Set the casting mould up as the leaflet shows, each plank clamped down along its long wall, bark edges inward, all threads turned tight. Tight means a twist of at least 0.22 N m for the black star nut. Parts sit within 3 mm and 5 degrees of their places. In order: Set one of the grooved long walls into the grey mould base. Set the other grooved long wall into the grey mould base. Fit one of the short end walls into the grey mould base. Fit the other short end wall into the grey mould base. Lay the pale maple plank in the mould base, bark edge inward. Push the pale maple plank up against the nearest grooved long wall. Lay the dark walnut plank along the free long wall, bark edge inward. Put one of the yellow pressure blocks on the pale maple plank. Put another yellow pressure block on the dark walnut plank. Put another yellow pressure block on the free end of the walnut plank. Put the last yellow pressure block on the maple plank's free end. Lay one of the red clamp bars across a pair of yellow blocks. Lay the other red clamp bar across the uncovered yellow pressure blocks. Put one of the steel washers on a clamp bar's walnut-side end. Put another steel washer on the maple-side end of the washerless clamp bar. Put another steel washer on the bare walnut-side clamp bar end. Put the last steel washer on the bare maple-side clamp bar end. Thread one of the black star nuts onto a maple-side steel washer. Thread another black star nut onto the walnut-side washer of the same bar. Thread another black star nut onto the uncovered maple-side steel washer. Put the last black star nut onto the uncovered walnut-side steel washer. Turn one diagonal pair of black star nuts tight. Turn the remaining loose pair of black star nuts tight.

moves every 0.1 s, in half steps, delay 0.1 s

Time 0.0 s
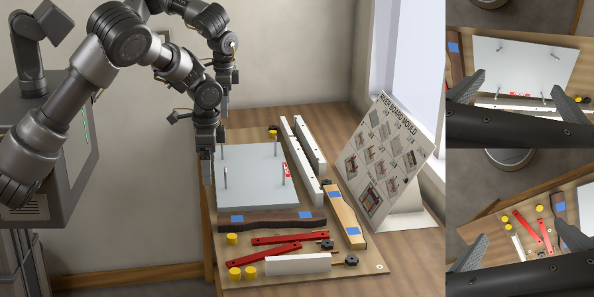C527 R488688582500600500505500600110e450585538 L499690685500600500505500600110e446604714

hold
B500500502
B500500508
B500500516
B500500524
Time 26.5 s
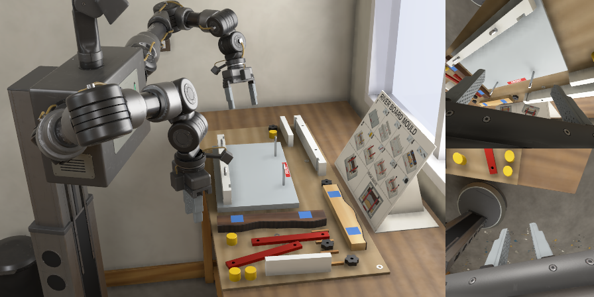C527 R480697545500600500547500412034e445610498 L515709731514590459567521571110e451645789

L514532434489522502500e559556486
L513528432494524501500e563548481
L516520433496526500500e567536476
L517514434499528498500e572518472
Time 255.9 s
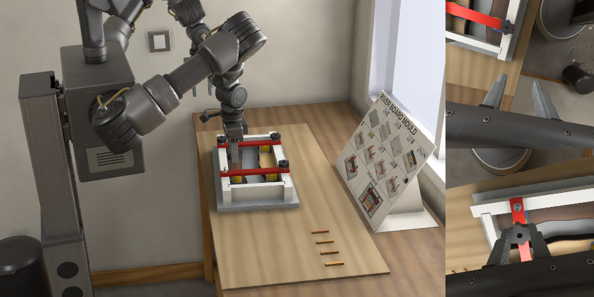C527 R504724667500600500482500598030e512613620 L479697733500600500401500488042e441605776

R499500498500498500500
hold
hold
hold
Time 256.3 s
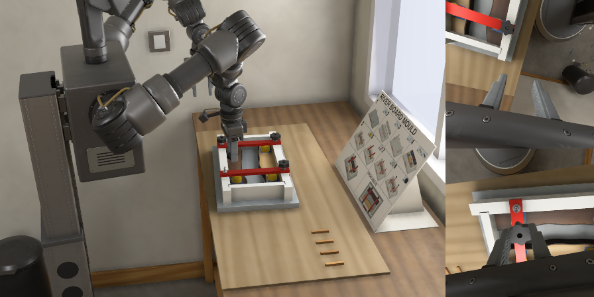C527 R504724668500600500479500598030e511613621 L480697733500600500401500488042e441605777

R484502496500486500500
R470508492500474500500
R467514492500472500500
R474518495500478500500
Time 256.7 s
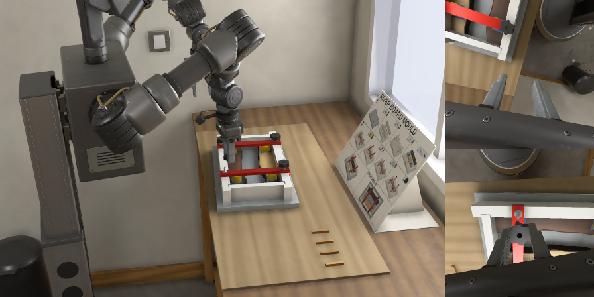C527 R500725667500600500468500595030e510612622 L480697733500600500401500488042e441605777

R486518496500488500500
R495518499
R500516500
R500514500
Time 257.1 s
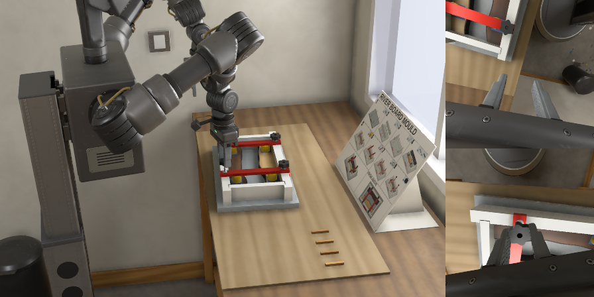C527 R497729666500600500461500592030e510614624 L480697733500600500401500488042e441605777

R500512500
R499512498
hold
R500504500
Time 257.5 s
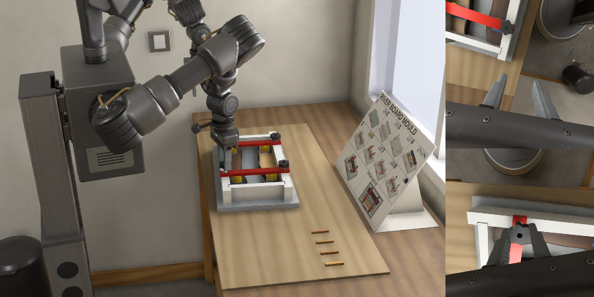C527 R497731666500600500461500592030e511616625 L480697733500600500401500488042e441605777

hold
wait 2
R500506500
R500512500
R500512500
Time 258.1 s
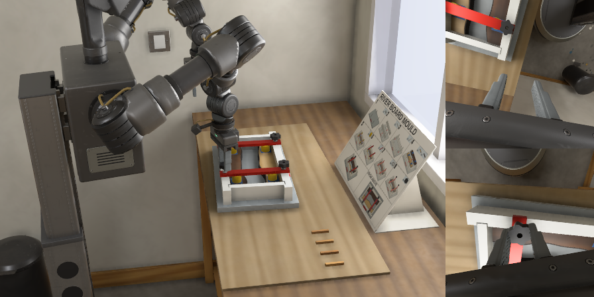C527 R497732666500600500461500592030e511617625 L479697733500600500401500488042e441605777

hold
R500504500
hold
hold
R500504500500548500500
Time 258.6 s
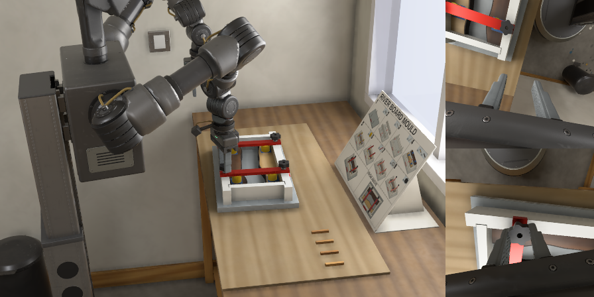C527 R497733666500600500461500592030e511618625 L479697733500600500401500488042e441605777

R500504500500596500500e525536483
R500504500500626500500
R500504500500626500500
R500504500500628500500
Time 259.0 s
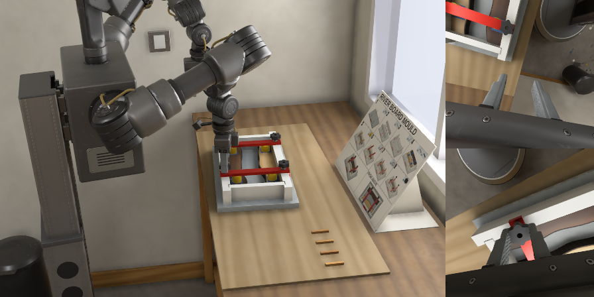C527 R497733666500600500521500598030e514623623 L480697733500600500401500488042e441605777

R500504500500630500500
R500504500500630500500
R500504500500630500500
R500504500500628500500e510524494
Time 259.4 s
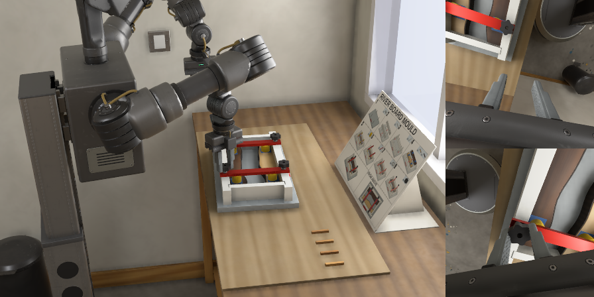C527 R497733666500600500583500556030e518628620 L479697733500600500401500488042e441605777

R500504500500628500500
R500504500500628500500
R500504500500630500500
R500504500500630500500e503514498
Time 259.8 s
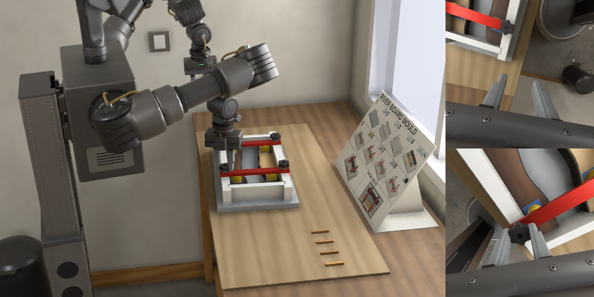C527 R497733666500600500597500474030e520632618 L479697733500600500401500488042e441605777

R500504500500628500500
R500504500500628500500e503514498
R500504500500630500500
R500504500500628500500
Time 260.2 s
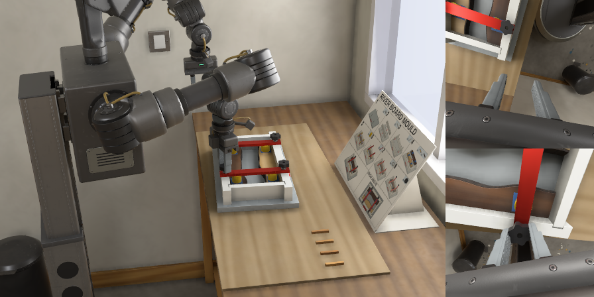C527 R497733666500600500533500406030e521635618 L479697733500600500401500488042e441606777

R500504500500630500500
R500504500500630500500e505518497
R500504500500630500500e502506499
R500504500500630500500e496490505
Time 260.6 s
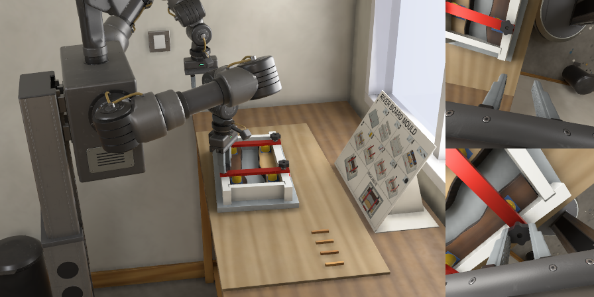C527 R497733666500600500449500414030e522639617 L480697733500600500401500488042e441605777

R500504500500628500500e496490505
R500504500500628500500
R500504500500628500500e503512498
R500504500500630500500e502502499
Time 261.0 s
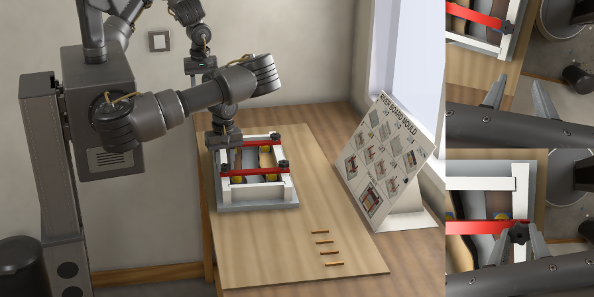C527 R497733666500600500401500483030e522638617 L479697733500600500401500488042e441605777

R500504500500620500500
R500504500500580500500e500500500
R500504500500536500500
hold
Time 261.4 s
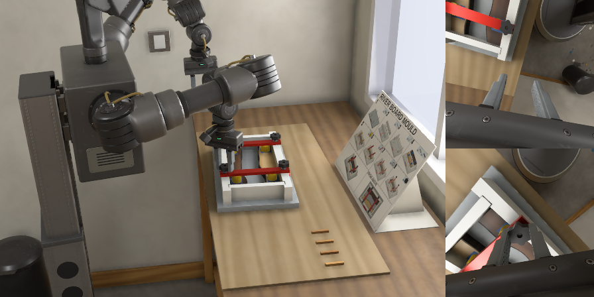C527 R497733666500600500411500546030e522639617 L479697733500600500401500488042e441605777

hold
hold
R500504500500500500512
hold
hold
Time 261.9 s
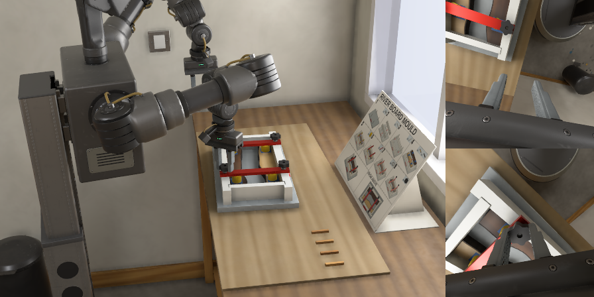C527 R497733666500600500413500549034e522638617 L479697733500600500401500488042e441605777

hold
hold
hold
R500498500500452500500 L514506496500474500500
R500496500500402500500 L530510492500444500500
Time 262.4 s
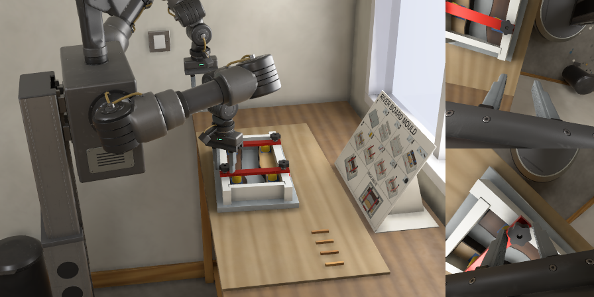C527 R497734666500600500412500548042e522639617 L480697733500600500401500487042e441605777

R502498499500374500500 L547516489500414500500
R502500499500374500500e493476504 L556520488500396500500e547508477
R502500499500370500500 L561522485500386500500e551510472
R499498498500370500500 L561522485500384500500e549514473
